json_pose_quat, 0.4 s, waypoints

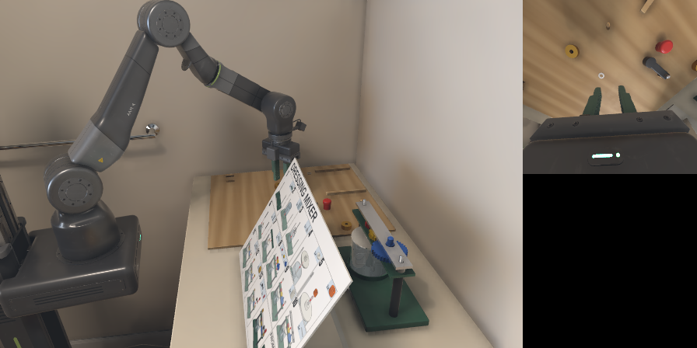R 608 111 99, 1 0 -100, 54 -84 0, 31. Base. Camera 332 -893 632, 19 88 -44, 97 -23 -5
{"arm": {"position": [0.608, 0.111, 0.099], "rotation": [0.001, 0.959, 0.284, 0.004], "gripper": 0.031}, "base": [0.000, 0.000, 0.000]}

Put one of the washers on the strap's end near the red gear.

{"arm": {"position": [0.602, 0.135, 0.043], "rotation": [-0.002, 0.966, 0.260, 0.000]}}
